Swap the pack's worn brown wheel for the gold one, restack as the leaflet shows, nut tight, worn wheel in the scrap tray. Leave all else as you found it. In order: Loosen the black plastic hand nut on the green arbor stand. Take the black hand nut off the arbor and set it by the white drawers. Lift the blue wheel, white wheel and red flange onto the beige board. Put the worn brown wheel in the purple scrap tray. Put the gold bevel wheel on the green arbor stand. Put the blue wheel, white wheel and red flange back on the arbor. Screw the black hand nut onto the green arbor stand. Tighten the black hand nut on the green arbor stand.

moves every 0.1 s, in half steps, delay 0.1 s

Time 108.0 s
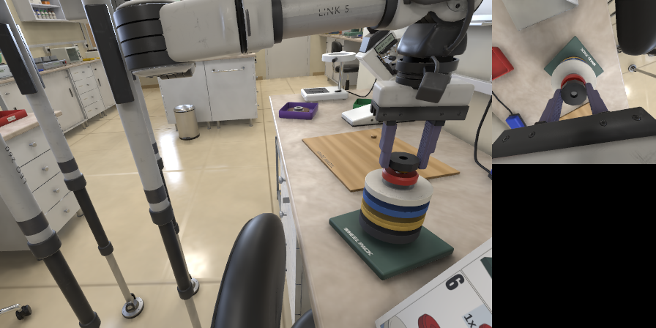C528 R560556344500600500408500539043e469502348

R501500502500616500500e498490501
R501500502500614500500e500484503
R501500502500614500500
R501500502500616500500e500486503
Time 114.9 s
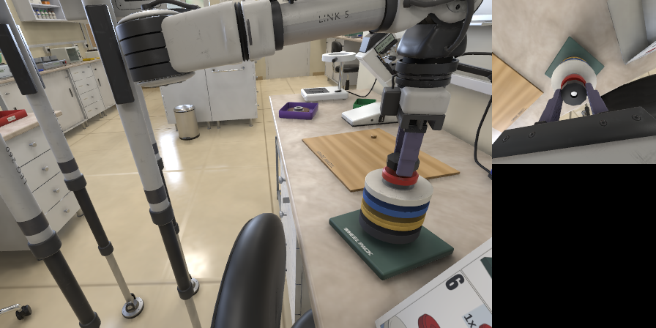C528 R560556344500600500464500407043e469505348

R500500500500500500490
R500500500500524500490
R501500502500566500500e500498500
R501502502500602500500e498490501
R501502502500614500500
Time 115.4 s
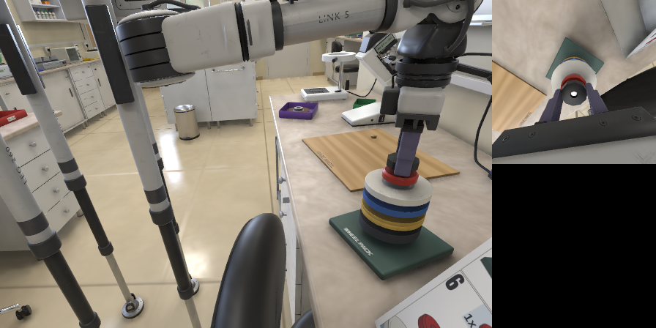C528 R560556344500600500439500421043e469505348

R501502502500616500500
R501502502500614500500e496490501
R501502502500614500500
R501502502500614500500
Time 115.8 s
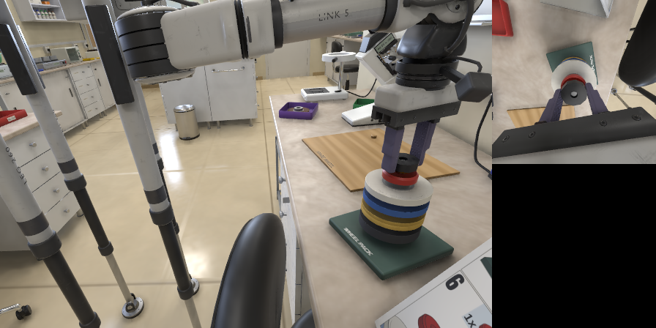C528 R560556344500600500401500490043e469503348

R501502502500616500500e498490501
R501502502500616500500
R501502502500616500500e498488501
R501500502500614500500
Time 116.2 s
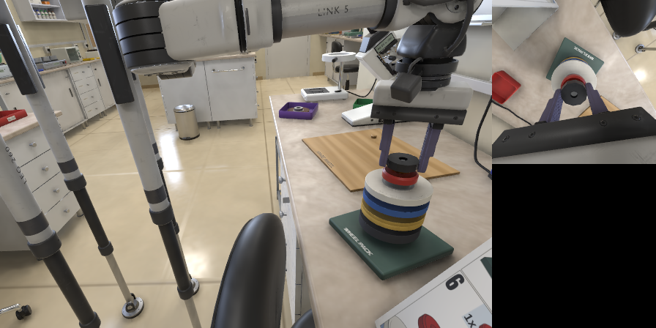C528 R560556344500600500424500565043e469501348

R501500502500614500500e500484503
R501500502500616500500
R501500502500616500500e500486503
R501500502500616500500
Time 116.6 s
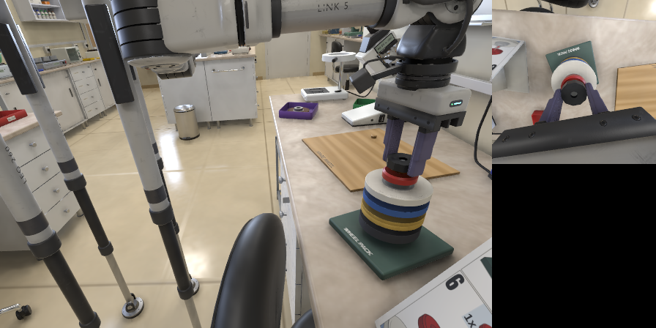C528 R559556344500600500494500600043e469499348

R501500502500614500500e500484503
R501500502500614500500
R501500502500616500500e501482504
R503500500500616500500
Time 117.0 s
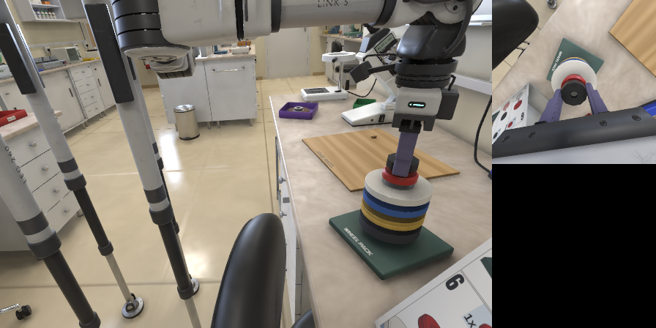C528 R559556344500600500568500573043e469496349

R503500500500616500500e500480506
R501500502500614500500
R501500502500614500500e502478506
R501500502500616500500
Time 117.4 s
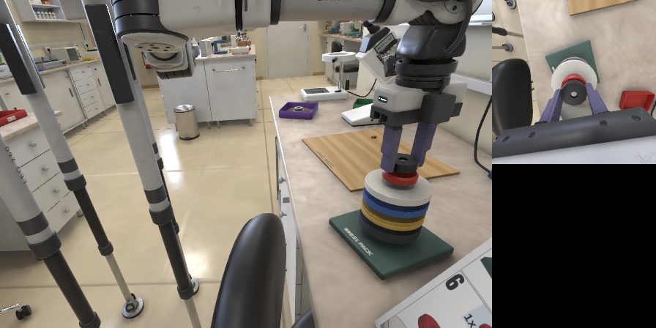C528 R560556344500600500600500502043e469492350

R501500502500616500500e502480506
R501500502500616500500
R501500502500614500500e504478507
R501500502500614500500
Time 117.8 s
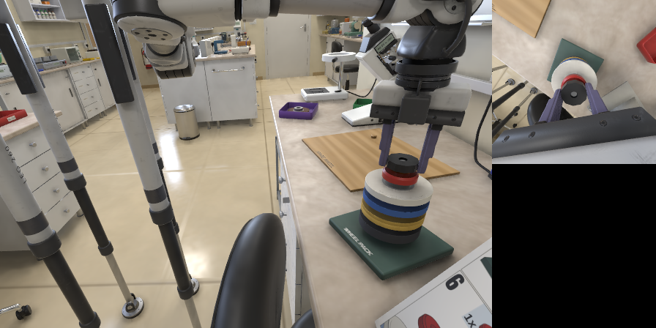C528 R560556344500600500570500429043e470489351

R501500502500592500500
R501500502500550500500
hold
hold
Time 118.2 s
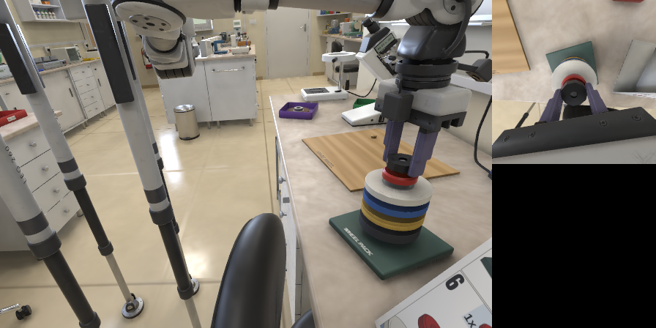C528 R560556344500600500525500403043e470487352

hold
R501500502500498500511
hold
hold
hold
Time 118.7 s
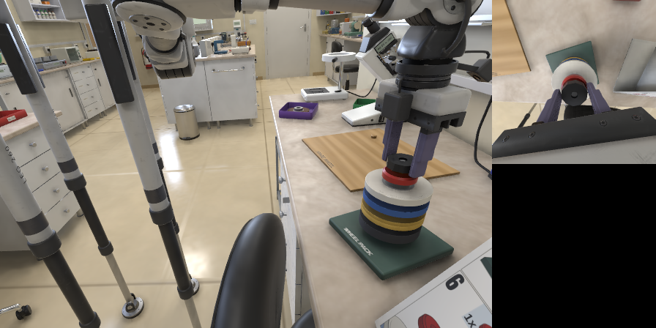C528 R560556344500600500526500403054e470487352

hold
hold
R499500498500476500500e498498501
R499500498500434500500
R500500500500400500500e498516494
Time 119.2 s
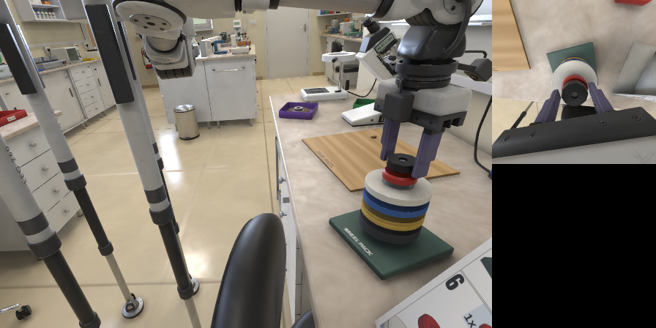C528 R560556344500600500544500410054e470487352

R500500500500386500500
R500500500500384500500e496522493
R500500500500384500500
R500500500500386500500e499516496
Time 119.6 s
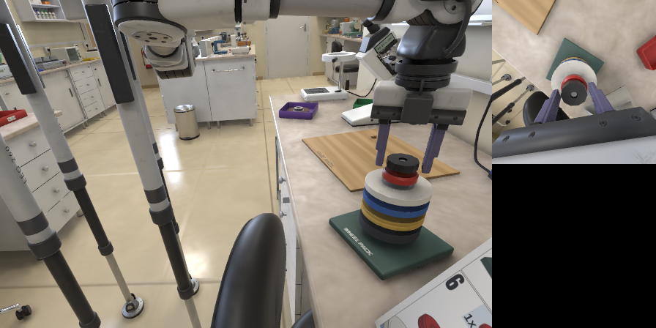C528 R560556344500600500595500470054e469492350

R500500500500386500500
R500500500500384500500e497512497
R500502500500384500500
R500500500500386500500
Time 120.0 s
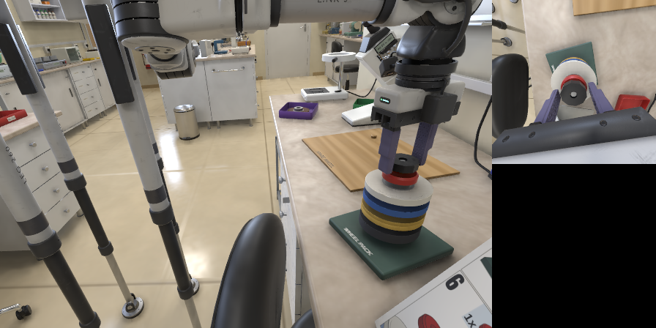C528 R560556344500600500588500548054e469495349

R500500500500386500500e500514497
R500500500500384500500
R499500498498384501500e502508499
R500500500498386501500
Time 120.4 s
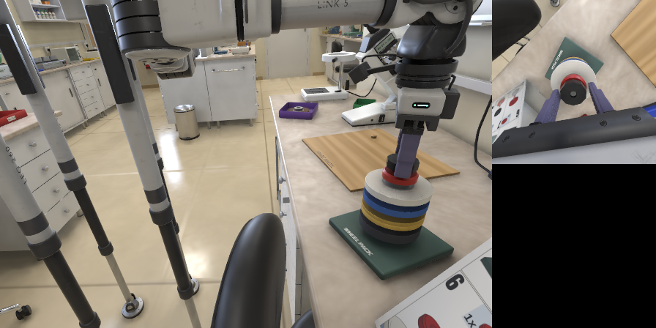C528 R560556344500600500526500597054e469498349

R500500500500386500500e500514497
R500502500500384500500
R500500500500384500500e499510498
R501500502500384500500
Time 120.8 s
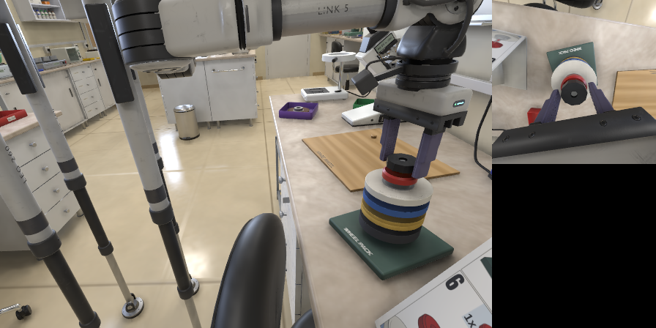C528 R560556344500600500448500586054e469501348

R500500500500386500500e500504500
R500500500500386500500
R500500500500386500500e497504500
R500500500500384500500
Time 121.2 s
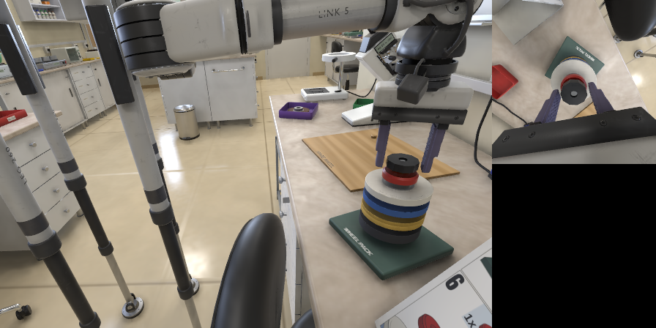C528 R560556344500600500403500522054e469503348

R500500500500384500500
R500500500500384500500e499510498
R500500500499386498500
R500500500499386498500e499504498
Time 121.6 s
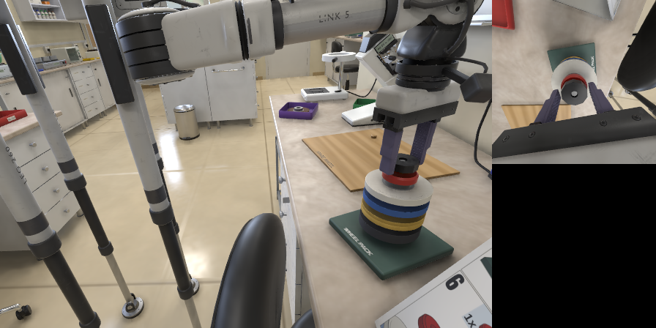C528 R560556344500600500417500445054e469505348

R500502500500384500500
R502500499500408500500e503502500
R500500500500452500500
hold
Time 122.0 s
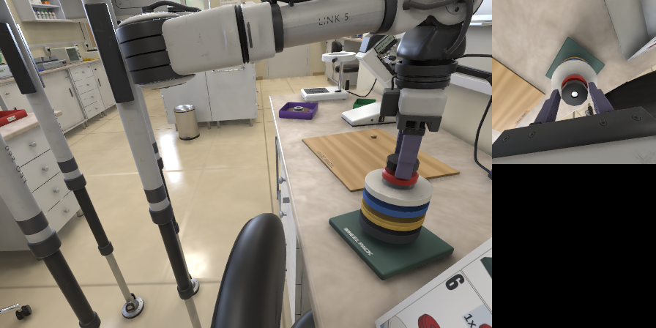C528 R560556344500600500464500407054e469506348

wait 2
R500500500500500500460
R500500500500500500460
R500500500500500500460
hold
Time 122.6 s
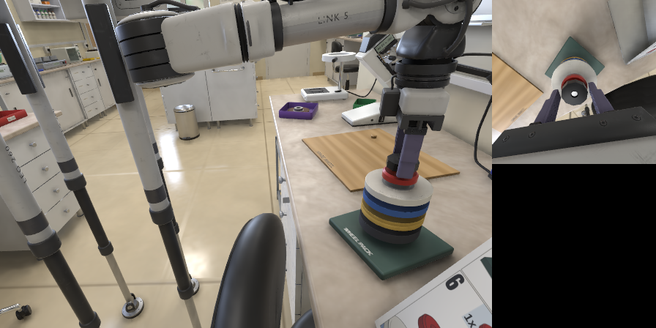C528 R560556344500600500464500407049e469506348

R501500502500500500460
R500500500500500500490
R500500500500508500490
R500502500500544500490
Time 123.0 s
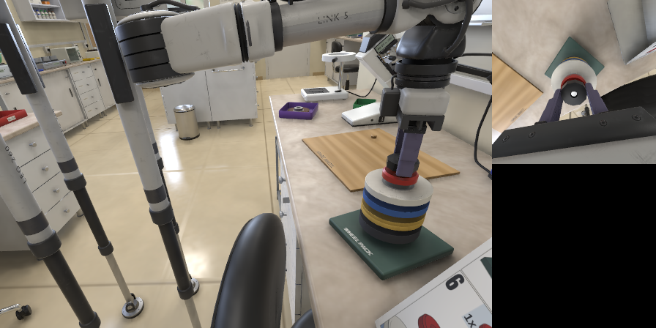C528 R560556344500600500463500407043e469506348

R501502502500586500500e501494502
R501502502500610500500
R501502502500614500500e498490501
R501502502500616500500
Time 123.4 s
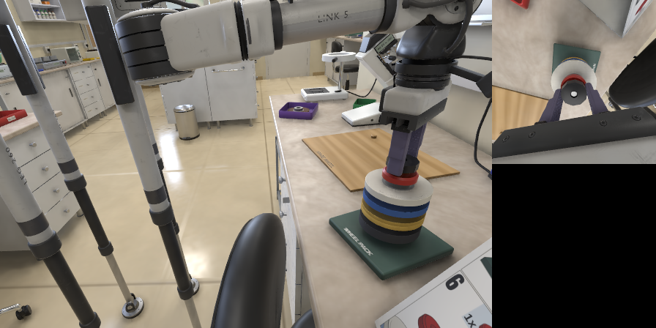C528 R560556344500600500413500451043e469505348

R501502502502616499500e500492500
R501502502502616499500
R501502502500614500500e498490501
R501502502502614499500
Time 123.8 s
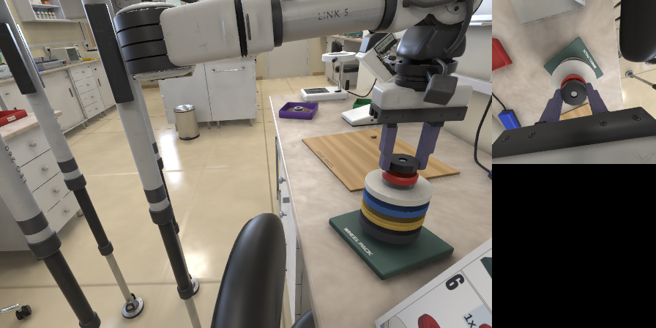C528 R560556344500600500404500530043e469503348

R501502502502616499500e498488501
R501502502500616500500
R501502502500614500500e497486503
R501502502502614499500
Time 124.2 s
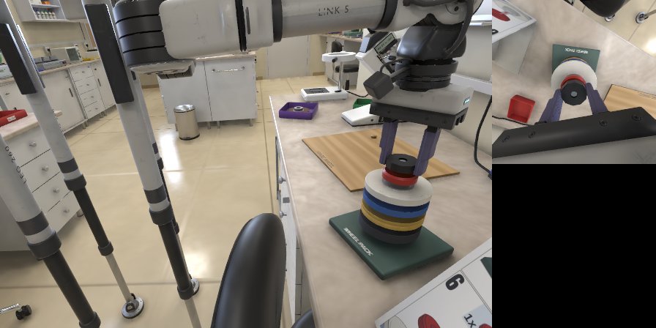C528 R559556344500600500455500589043e469501348

R501502502500616500500e497486503
R501502502500616500500
R501502502500616500500e500484503
R501502502500616500500
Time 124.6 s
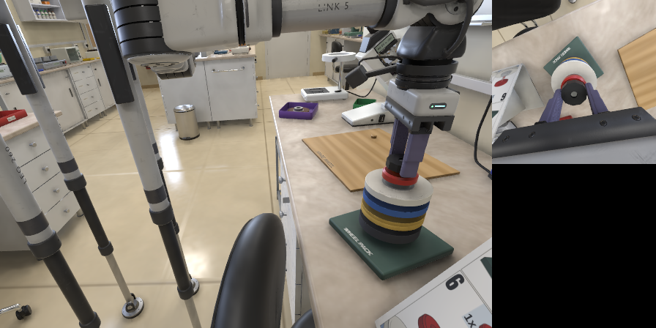C528 R559556344499600500534500594043e469498349

R501502502499614498500
R501502502500614500500e500486503
R501502502500616500500
R501502502500616500500e501482504
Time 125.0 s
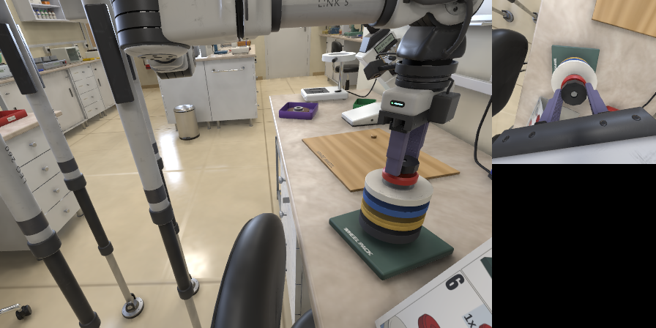C528 R560557344500600500591500541043e469495349

R501502502500614500500
R501502502500614500500e500480506
R501502502500616500500
R501502502500616500500e502480506
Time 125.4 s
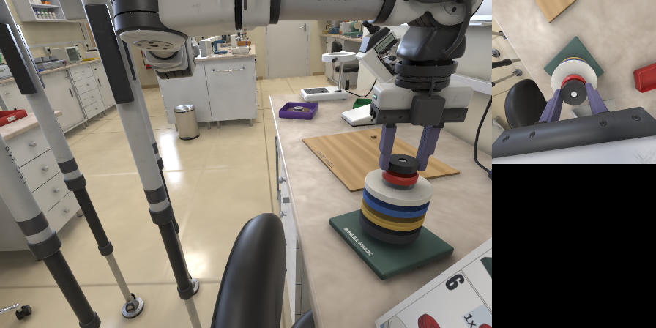C528 R560557344500600500593500462043e469492350

R501502502500616500500
R501502502500614500500e504476507
R501502502500608500500
R501502502500570500500
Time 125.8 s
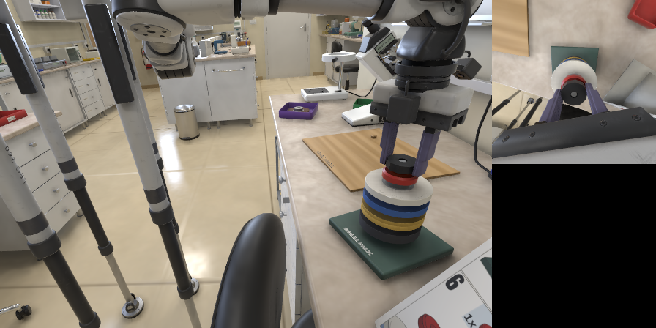C528 R560557344500600500538500408043e470488351

R501502502500530500500
hold
hold
R501502502500498500511
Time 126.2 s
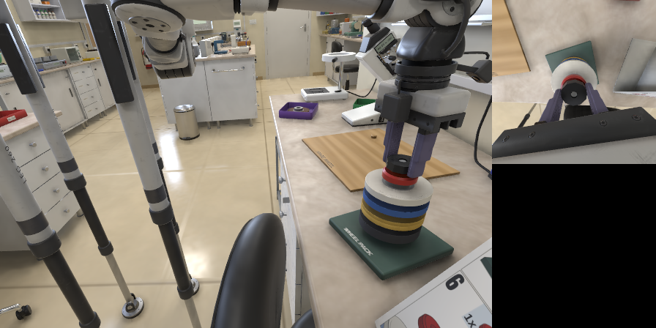C528 R560557344500600500525500403043e470487352

hold
hold
hold
R499498498500492500500
R499498498500456500500
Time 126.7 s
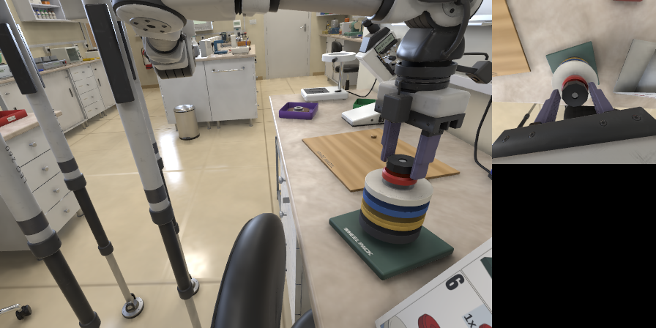C528 R560557344500600500526500404054e470488351

R499498498500416500500e499512496
R500500500500394500500
R500500500500388500500e499516496
R500500500500388500500
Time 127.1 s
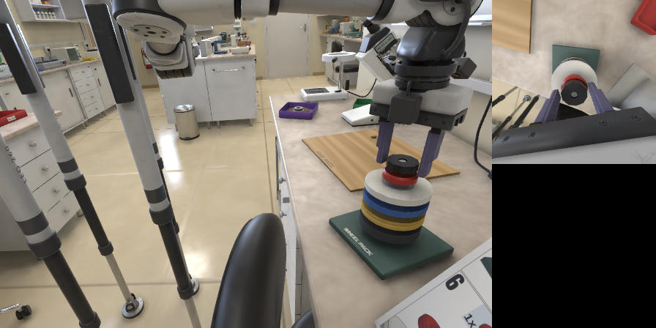C528 R560557344500600500574500433054e469491350

R500500500500388500500e499516496
R500500500500388500500
R502500499500388500500
R500502500500388500500e499516496
